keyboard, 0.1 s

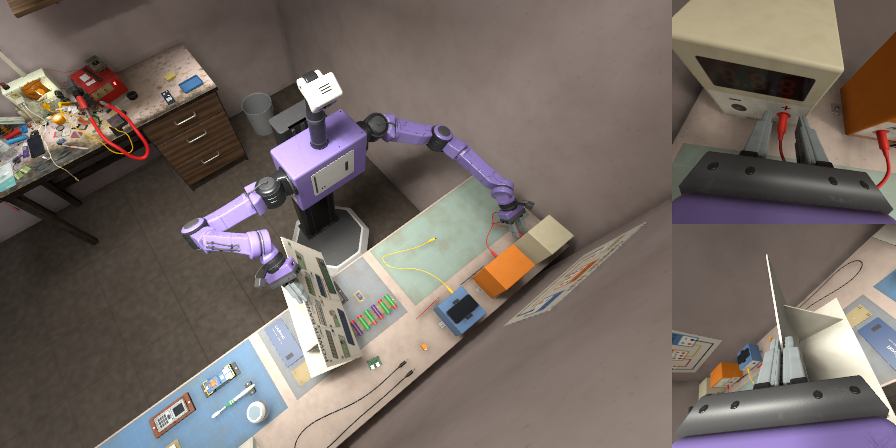R -149 973 222, 55 58 -60, -82 50 -27, 7. L 717 1305 566, 46 63 -62, -81 0 -59, 34. Base. Camera 1363, -5 90 43, 100 5 0

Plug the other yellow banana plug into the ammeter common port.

R> x7 L> a2 r8 w2
